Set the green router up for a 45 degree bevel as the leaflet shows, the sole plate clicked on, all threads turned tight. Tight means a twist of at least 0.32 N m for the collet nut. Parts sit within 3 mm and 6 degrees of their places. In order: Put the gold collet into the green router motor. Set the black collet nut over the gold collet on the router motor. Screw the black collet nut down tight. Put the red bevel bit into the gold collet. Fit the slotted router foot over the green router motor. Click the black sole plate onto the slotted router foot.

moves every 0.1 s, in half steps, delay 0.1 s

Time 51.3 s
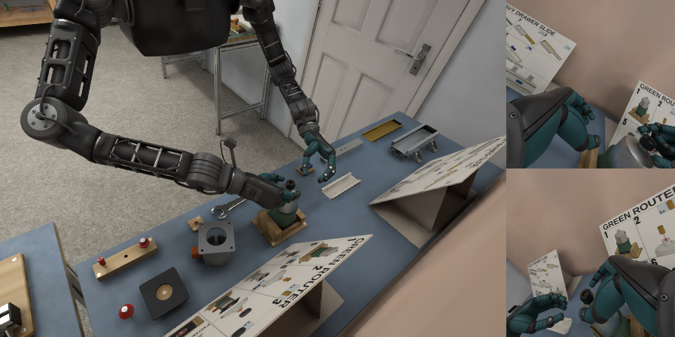C545 R534626364571542557563499422028t515517624i515576625m507543574r490540566e397593371 L556634383464547419408500540030t515476625i521431625m504431625r488430622e541622521

Re508444469
Re512444473
R502500500e514446475
Re513456481
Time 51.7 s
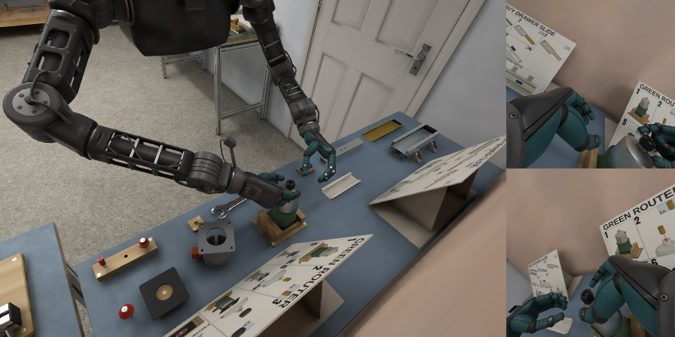C545 R534626364571542557563500422028t515517624i515576625m507543574r490540566e399581366 L556634383464547419408500540030t515476625i521431625m504431625r488430622e541622521

hold
Re504486496
hold
R500498500
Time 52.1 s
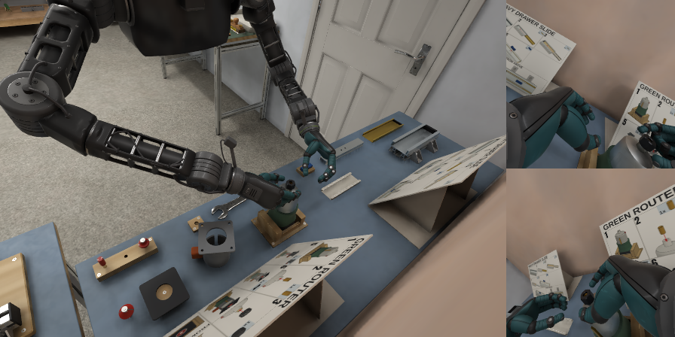C545 R534626364570543557563500422028t515517624i515576625m507543574r490540566e400578364 L556634383464547419408500540030t515476625i521431625m504431625r488430622e541622521

hold
hold
hold
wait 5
R502500504500502500500t500505500i500496500e487548519
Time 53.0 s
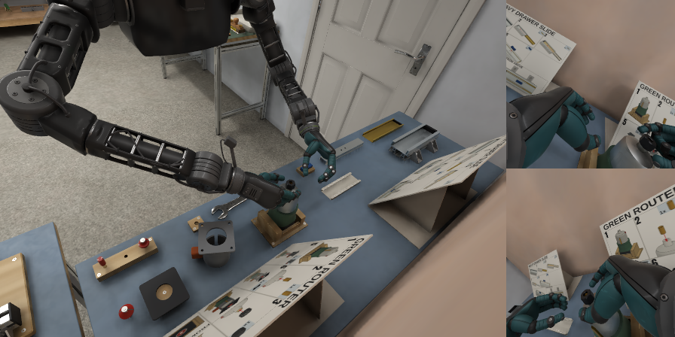C545 R534626364570543557563500422028t515517624i515576625m507543574r490540566e400578364 L556634383464547419408500540030t515476625i521431625m504431625r488430622e541622521

R504500506500506500500e496518506
R502504504t500505500i500496500
Rt500504500i500496500
Rt500503500i500496500
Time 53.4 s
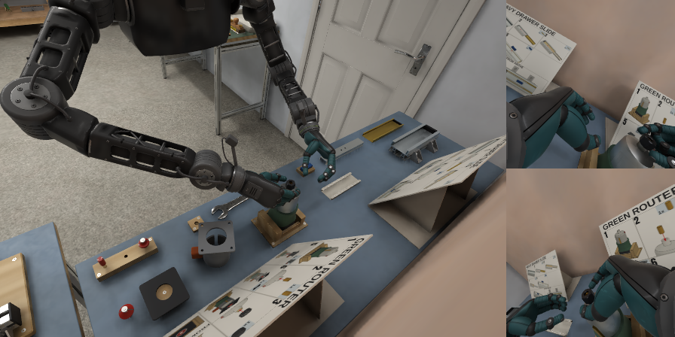C545 R535626364572543555561499420020t515523624i515571625m507543574r490540566e399581365 L556634383464547419408500540030t515476625i521431625m504431625r488430622e541622521

Rt500503500i500496500
Rt500503500i500496500
Rt500504500i500496500
Ri500496500
